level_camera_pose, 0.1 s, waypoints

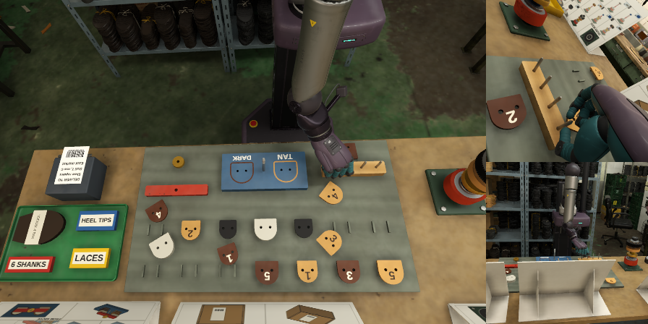R 198 734 292, 6 100 -6, 64 -8 -76, 6, tips 18 32 106, 18 62 108, 6 43 74, -10 40 66, -22 39 59. Base. Camera 1634, -6 92 39, 100 7 0
R550684323506600494564492424006t500500500i500500500m500500500r500500500l500500500 B500500500

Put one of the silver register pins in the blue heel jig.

R550684323505600494564493424000t500505500i501495500
